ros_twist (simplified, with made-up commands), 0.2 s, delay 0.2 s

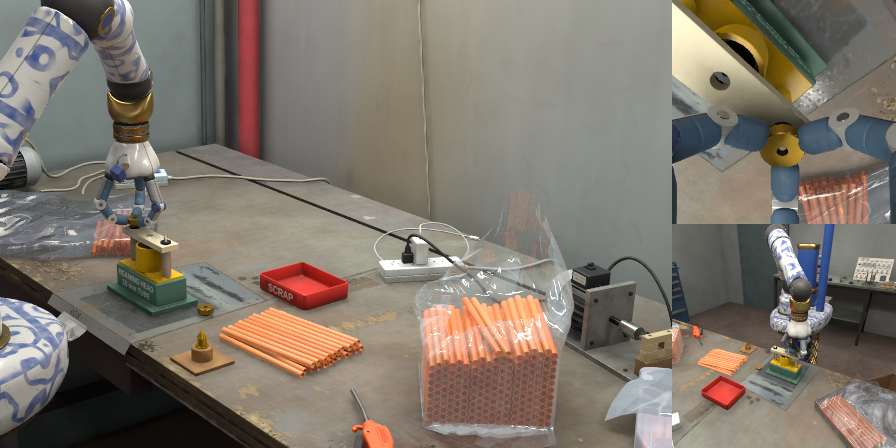R 482 253 120, -1 0 -100, -28 96 1, 18, tips 0 -18 132, 14 9 131, -14 9 131. Base. Camera -388 -1312 718, 61 72 -32, 77 -64 2

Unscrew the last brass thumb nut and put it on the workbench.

twist: {linear: {x: -0.002, y: 0.001, z: 0.001}, angular: {x: 0.03, y: -0.01, z: 2.15}}
gripper: {position: 0.004}
thumb: {thumb_x: 0.000, thumb_y: 0.000, thumb_z: 0.000}
index: {index_x: 0.000, index_y: 0.000, index_z: 0.000}
middle: {middle_x: 0.000, middle_y: 0.000, middle_z: 0.000}
cmd_vel: {linear: {x: 0.000, y: 0.000}, angular: {z: 0.00}}
